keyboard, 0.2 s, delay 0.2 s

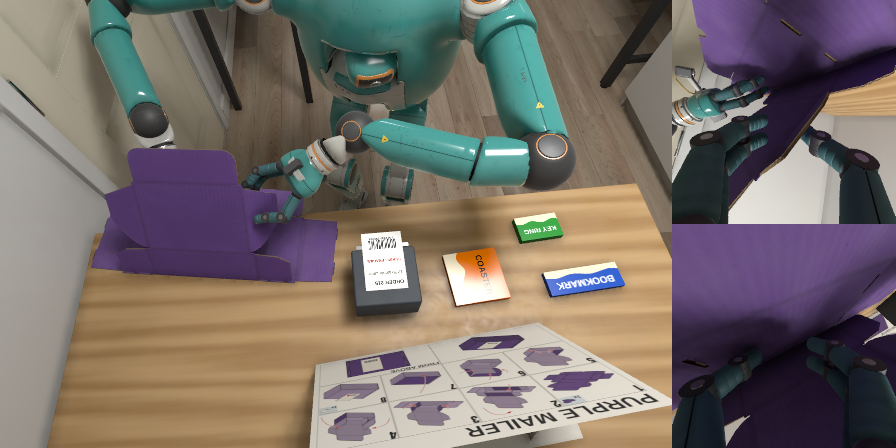R -359 757 382, 30 60 -75, 89 -45 -1, 49, tips 0 -33 145, 12 33 147, -12 33 147. L -202 658 371, -83 45 -33, 43 14 -89, 33, tips 0 25 145, 12 -25 146, -12 -26 146. Base. Camera 789, -7 89 45, 100 8 0

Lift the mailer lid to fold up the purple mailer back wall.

R> z13 thumb 0 1 0 L> a1 r11 s13 i3 q2 j1 x2 thumb 0 1 1
